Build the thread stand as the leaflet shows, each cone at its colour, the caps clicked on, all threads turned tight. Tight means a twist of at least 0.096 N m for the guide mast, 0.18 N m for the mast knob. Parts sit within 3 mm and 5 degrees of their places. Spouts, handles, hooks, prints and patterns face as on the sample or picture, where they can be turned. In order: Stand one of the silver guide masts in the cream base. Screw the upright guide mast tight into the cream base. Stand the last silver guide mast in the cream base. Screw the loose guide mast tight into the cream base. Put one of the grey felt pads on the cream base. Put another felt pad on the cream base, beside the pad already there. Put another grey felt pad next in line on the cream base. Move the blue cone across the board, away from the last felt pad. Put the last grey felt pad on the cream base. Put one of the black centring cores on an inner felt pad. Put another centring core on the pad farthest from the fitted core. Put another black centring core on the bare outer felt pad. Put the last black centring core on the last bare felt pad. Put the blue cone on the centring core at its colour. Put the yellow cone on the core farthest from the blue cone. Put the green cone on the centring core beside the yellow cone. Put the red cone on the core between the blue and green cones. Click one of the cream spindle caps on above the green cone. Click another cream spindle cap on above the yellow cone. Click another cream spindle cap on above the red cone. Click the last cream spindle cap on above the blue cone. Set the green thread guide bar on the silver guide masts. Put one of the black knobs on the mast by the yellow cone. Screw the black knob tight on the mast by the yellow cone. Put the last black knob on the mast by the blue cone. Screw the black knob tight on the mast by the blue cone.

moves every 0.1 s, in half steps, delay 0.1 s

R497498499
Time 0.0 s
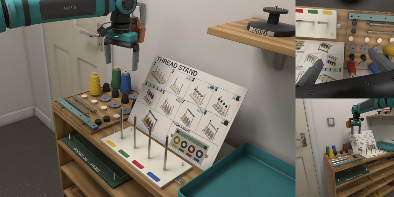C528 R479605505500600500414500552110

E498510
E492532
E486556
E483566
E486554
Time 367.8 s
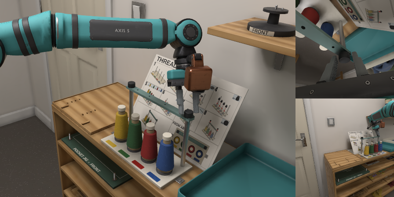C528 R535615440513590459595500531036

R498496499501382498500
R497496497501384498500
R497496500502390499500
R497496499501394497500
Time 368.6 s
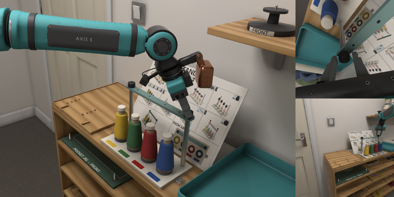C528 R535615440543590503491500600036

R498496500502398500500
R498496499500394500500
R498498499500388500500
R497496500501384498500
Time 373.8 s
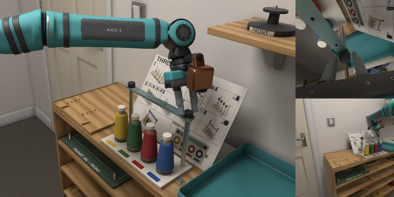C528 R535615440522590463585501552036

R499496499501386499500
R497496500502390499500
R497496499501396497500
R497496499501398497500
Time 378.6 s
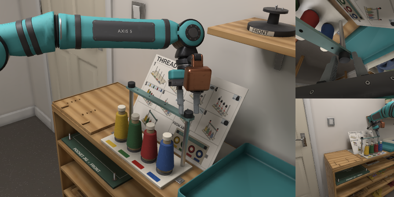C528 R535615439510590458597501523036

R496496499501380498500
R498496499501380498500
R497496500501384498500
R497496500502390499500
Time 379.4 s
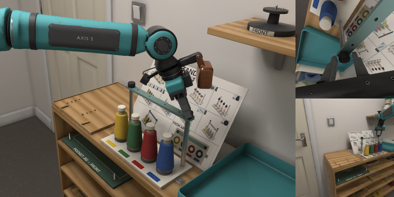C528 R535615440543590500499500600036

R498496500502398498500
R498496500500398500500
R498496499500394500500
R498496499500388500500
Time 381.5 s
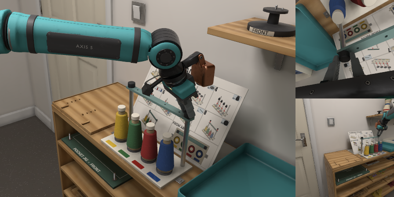C528 R535615439540590516463500593026

R496496499500602500500
R496496500500602500500
R496498500500604500500
R496498501500610500500
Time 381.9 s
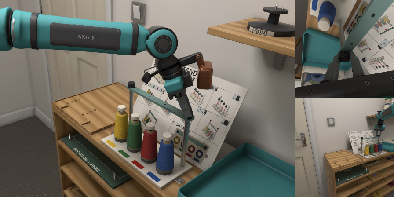C528 R535615439542590490523500597026

R496496502500614500500
R496496500500618500500
R496496501500620500500
R496496502500622500500
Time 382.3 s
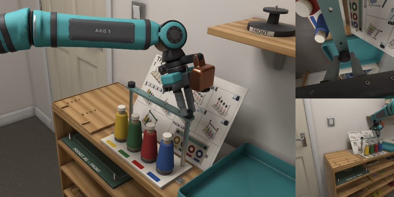C528 R535615439527590466578500562026

R496496503500598500500
R497496501500558500500
hold
hold
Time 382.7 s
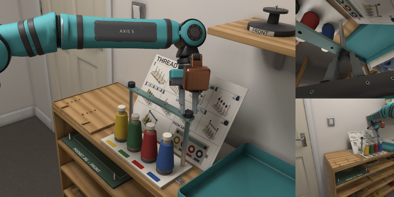C528 R535615439503590457600500507026

hold
R498498500
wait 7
R498498500500500500510
hold
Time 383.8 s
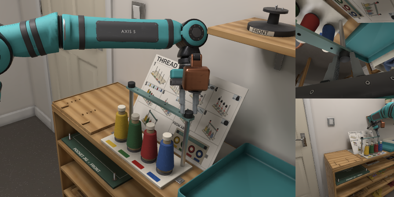C528 R535615439502590457600500505026

hold
R496496498
hold
R496496500500472500500
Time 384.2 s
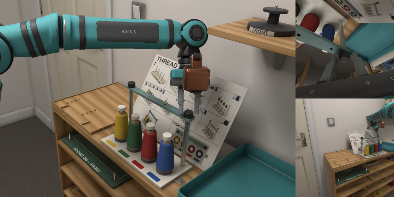C528 R535615439502590457600500505036

R496496502500432500500
R496494502502396500500
R494492501502382498500
R498496499501380498500
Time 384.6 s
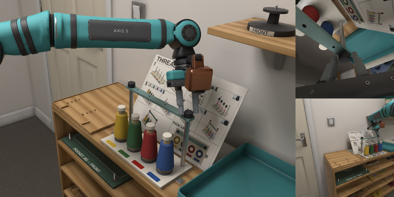C528 R535615439515590460593501536036

R498496499499382497500
R497496500500386497500
R497496500502390499500
R497496499502396499500
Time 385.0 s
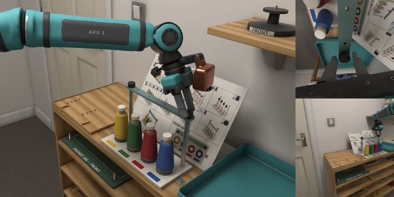C528 R535615440537590479547501588036

R497496499501398497500
R498496498502398498500
R498494498502398498500
R498496500502398498500
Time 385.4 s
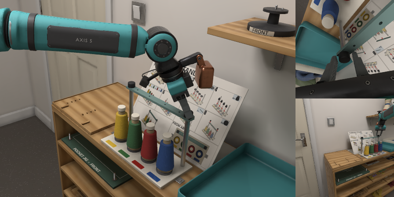C528 R535615440542590505486500599036

R498496499502398499500
R497496501502392501500
R498496499500388500500
R497496500500382500500
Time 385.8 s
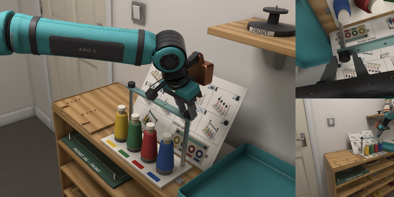C528 R535615440531590530431500573036

R497498500502394499500
R496498497503430501500
R496498499501468502480
hold
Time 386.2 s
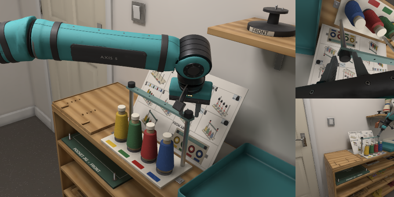C528 R535615439509590543402501519036

hold
hold
R498498500500516500500
R498498500500554500500
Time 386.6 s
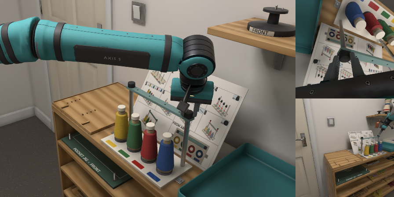C528 R535615439507590543401500515026

R496498501500590500500
R496498499500610500500
R497498499500614500500
R497498499502610499500
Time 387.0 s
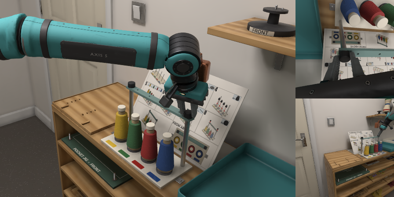C528 R535615439524590536417500555026

R497498500501606499500
R497498500501602498500
R497498501500602500500
R497498501500602500500
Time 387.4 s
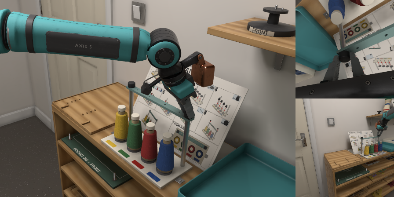C528 R535615439541590514467500594026

R498498500500602500500
R498498500500602500500
R498498500500606500500
R498498501500610500500
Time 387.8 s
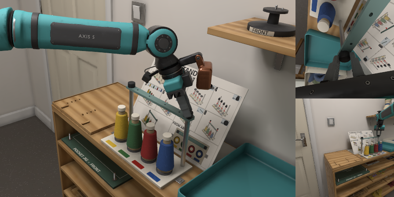C528 R535615439541590488527500596026

R497498499500616500500
R497498499500620500500
R497498500500622500500
R497498500500618500500
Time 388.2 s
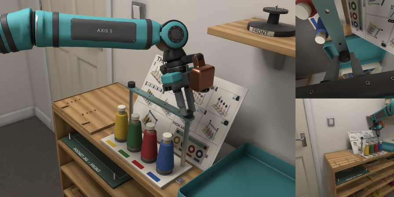C528 R535615439525590465582500558026

R497498501500586500500
hold
hold
hold
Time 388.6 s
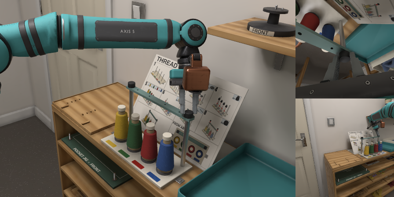C528 R535615439503590457600500506026

hold
R498496500500500500510
hold
hold
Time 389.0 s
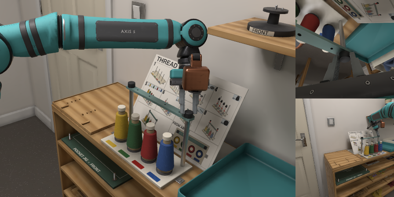C528 R535615439502590457600500505035

R496498500
R496498500500482500500
R496498500500444500500
R496496498500408500500
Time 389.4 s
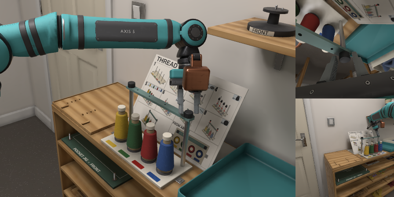C528 R535615440505590457599500511036

R496494497500386500500
R496496499501380498500
R497496501501380498500
R497496500501384498500
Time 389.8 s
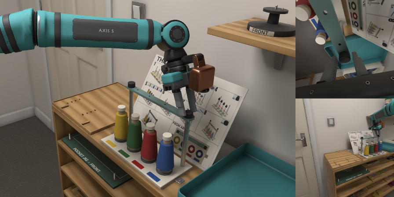C528 R535616439529590469572501569036

R497496500502390499500
R499496498501394497500
R499496498501398497500
R498496498502398498500
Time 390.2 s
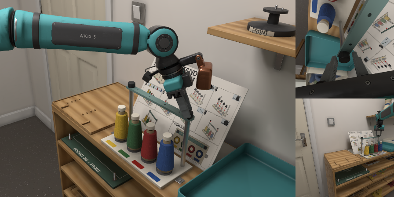C528 R535615440542590494514501599036

R498496498502400498500
R498496500502400498500
R498496500502398500500
R498496499500394500500
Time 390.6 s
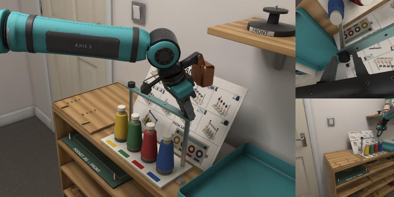C528 R535615440539590519455500589036

R498496499500388500500
R496496499501384498500
R497498500503386500500
R497498499501420502500
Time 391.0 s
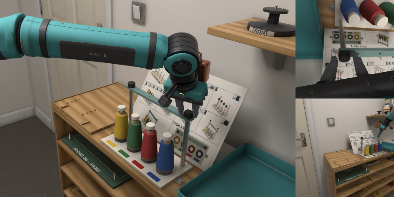C528 R535615440519590539409501541036

R497498499501458502480
hold
hold
hold
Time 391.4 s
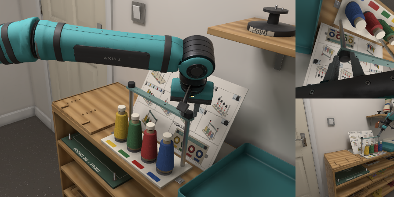C528 R535615440507590543401500516026

R496496499500506500500
R496496499500540500500
R496496499500580500500
R496496499500608500500
R497496499500616500500
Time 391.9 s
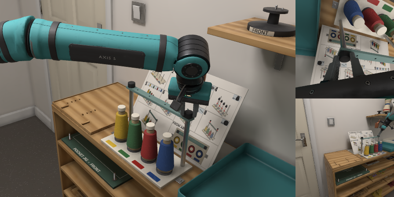C528 R535615440515590541406500535026

R497496499500612500500
R497496500500606500500
R496496499500604500500
R496496500500602500500
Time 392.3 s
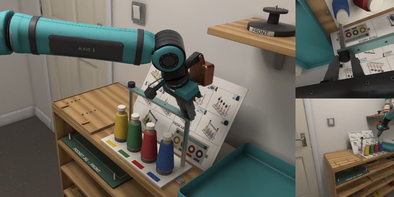C528 R535615439537590522449500586026

R496496500501602498500
R496496499500602498500
R496496500500602500500
R496496500500606500500
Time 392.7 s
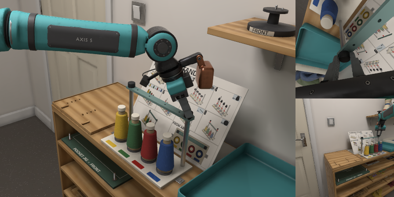C528 R535615439543590497507500600026

R496496501500610500500
R496496501500616500500
R497496499500620500500
R499498498500622500500
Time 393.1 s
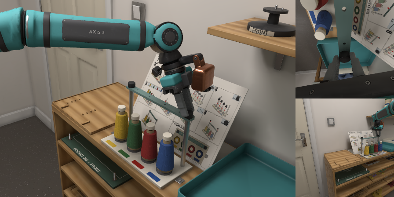C528 R535615439533590472566500575026

R498498499500624500500
R498498499497600501500
R497498501497560501500
hold
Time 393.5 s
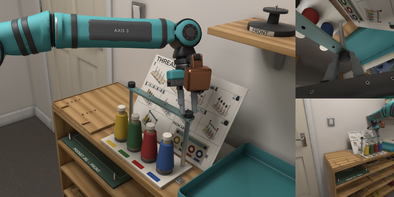C528 R535615439507590458599500516026

hold
hold
R496498500502502500510
hold
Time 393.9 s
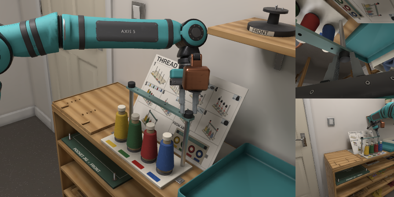C528 R535615439502590456600500506026

hold
hold
R498496498500494498500
R498498498500462498500
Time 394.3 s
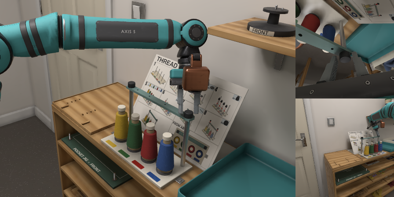C528 R535615440502590457600500506036

R498496500500430500500
R496494500500406500500
R496494499500398500500
R496496499501394498500
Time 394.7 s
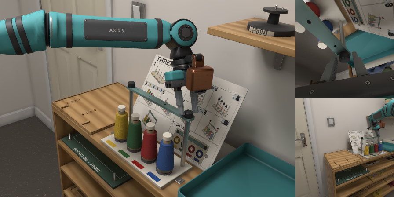C528 R535615440518590461590501545036

R496496500501394498500
R497496500501396498500
R497496500500404497500
R499496498501434497500
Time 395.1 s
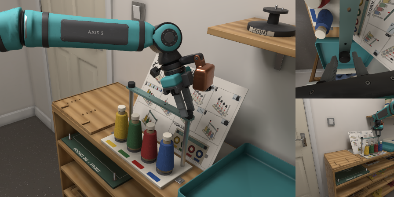C528 R535615440537591480546501589036

R497496499501466497478
hold
hold
hold
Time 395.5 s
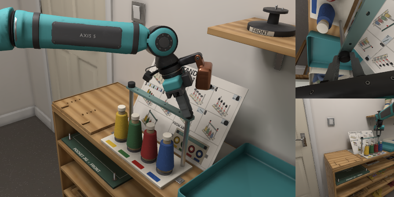C528 R535615439542590489526500597026

R498498501502508499500
R498498501502538499500
R498498501500572500500
R498498501500596500500
R498498501500604500500
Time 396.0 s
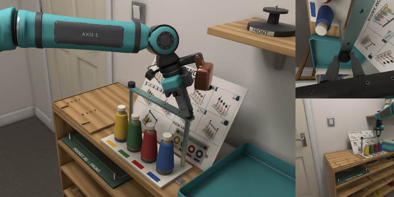C528 R535615439539590482542500591026

R497498499500606500500
R497498500500606500500
R497498500500608500500
R498498499500600500500
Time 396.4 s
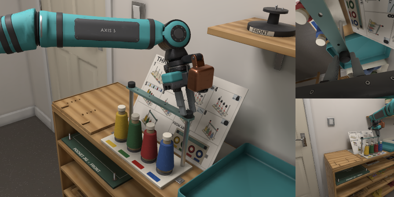C528 R535615440522590463587500549027

R498498499499570502500
hold
R496498500500512500500
hold
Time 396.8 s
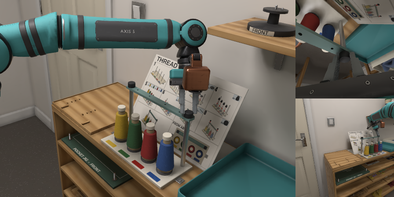C528 R535615440502590457600500507026

hold
R498498500500502500514
hold
hold
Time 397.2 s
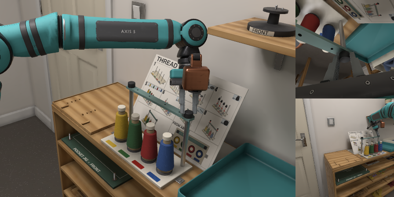C528 R535615440502590457600500506029

hold
R496494498
R496488498500502500500
R494480498500504500500
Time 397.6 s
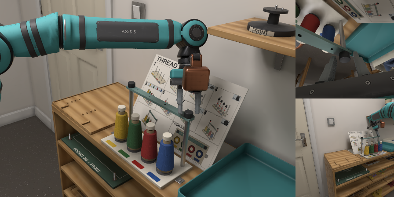C528 R535615440502590457600500505040

R486468497500506500500
R472460493500504500540
R446456486500488498540
R420458480500470500540
